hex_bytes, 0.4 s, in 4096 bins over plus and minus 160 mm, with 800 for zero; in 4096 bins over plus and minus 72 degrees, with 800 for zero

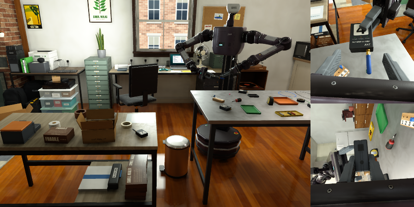R 524 443 1941, 69 16 -71, -14 99 9, 24. L 617 428 1914, -85 50 15, 24 11 96, 80. Base. Camera 710, 0 34 94, 100 -1 0

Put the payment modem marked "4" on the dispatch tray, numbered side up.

8348ED8197A0844738FFF7C07BCA3E7DA75B78644E800800800
